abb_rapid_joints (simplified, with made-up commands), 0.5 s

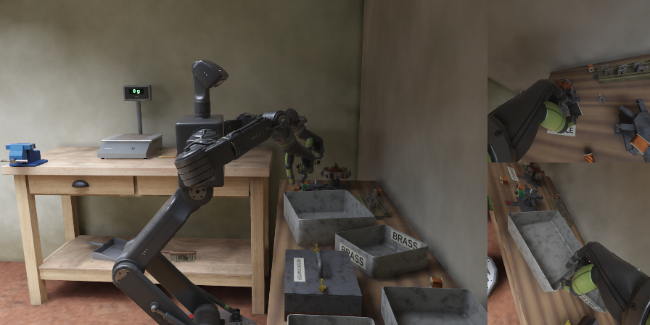R joints 91 95 -68 132 100 -72 10, 339 -310 214, -1 0 -100, 87 50 -1, 13, tips 15 27 124, 15 67 126, 7 43 74, -10 40 66, -21 39 60. L joints 82 64 -73 115 61 -75 74, 513 258 165, 8 -23 -97, -95 -30 -1, 9, tips 16 -30 124, 16 -63 125, 7 -45 62, -10 -43 56, -22 -42 51. Torso joints 372. Base. Camera 127 -1639 562, 3 98 -21, 100 -3 -2
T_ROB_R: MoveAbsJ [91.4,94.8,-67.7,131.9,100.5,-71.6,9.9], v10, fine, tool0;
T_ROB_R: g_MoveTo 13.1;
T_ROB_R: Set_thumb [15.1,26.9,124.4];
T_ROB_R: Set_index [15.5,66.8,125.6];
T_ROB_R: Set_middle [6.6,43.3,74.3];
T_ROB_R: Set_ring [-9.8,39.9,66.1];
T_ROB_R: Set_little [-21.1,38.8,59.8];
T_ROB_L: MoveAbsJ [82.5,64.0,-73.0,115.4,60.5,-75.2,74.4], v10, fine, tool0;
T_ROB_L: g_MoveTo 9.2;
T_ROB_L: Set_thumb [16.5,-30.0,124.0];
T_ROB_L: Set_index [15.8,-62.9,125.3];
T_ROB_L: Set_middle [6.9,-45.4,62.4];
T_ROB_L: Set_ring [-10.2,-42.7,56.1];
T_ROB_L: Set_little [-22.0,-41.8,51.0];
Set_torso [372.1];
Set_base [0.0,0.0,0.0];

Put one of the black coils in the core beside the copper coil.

T_ROB_R: g_MoveTo 13.0;
T_ROB_R: Set_thumb [15.3,26.8,124.4];
T_ROB_R: Set_index [15.9,66.5,125.6];
T_ROB_R: Set_middle [6.6,43.3,74.0];
T_ROB_R: Set_ring [-9.9,39.9,66.1];
T_ROB_R: Set_little [-21.6,38.6,59.8];
T_ROB_L: MoveAbsJ [75.6,60.2,-78.2,119.7,53.8,-66.2,70.7], v200, fine, tool0;
T_ROB_L: g_MoveTo 0.0;
T_ROB_L: Set_thumb [17.9,-49.7,117.1];
T_ROB_L: Set_index [19.3,-43.5,117.9];
T_ROB_L: Set_middle [6.9,-45.4,62.3];
T_ROB_L: Set_ring [-10.6,-42.2,55.6];
T_ROB_L: Set_little [-21.6,-41.8,51.0];
